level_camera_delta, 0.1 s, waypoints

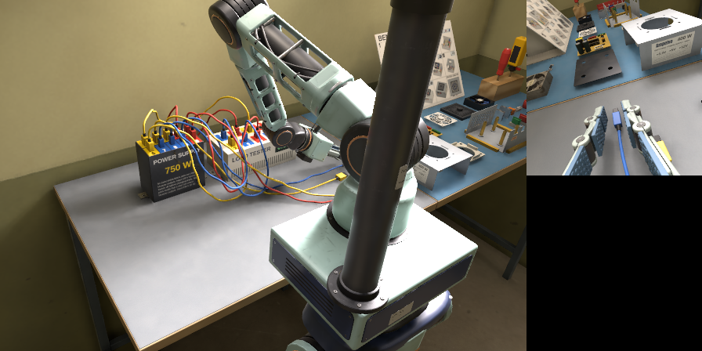R 262 675 1133, 73 51 46, 53 0 -85, 26. Base. Camera 717, 2 55 83, 100 -4 0

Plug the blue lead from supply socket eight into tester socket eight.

R503511502500500500496 B499500500
